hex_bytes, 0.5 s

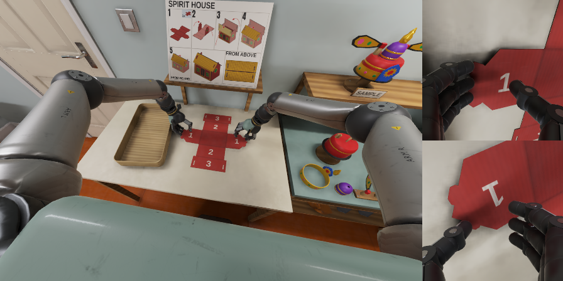R 183 666 498, -29 95 14, -85 -32 42, 45, tips 0 -35 145, 23 28 146, 0 28 147, -23 28 147. L -156 668 541, 31 95 -5, 94 -32 -13, 43, tips 0 30 145, 23 -31 147, 0 -31 147, -23 -32 147. Base. Camera 703, 0 82 57, 100 0 0

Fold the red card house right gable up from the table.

84A97D5B25D97F57F3BC78008527F28008008008008008008008008007F99895B65CC7F2804B4D80080080080082780680081C8048008397F9800800800
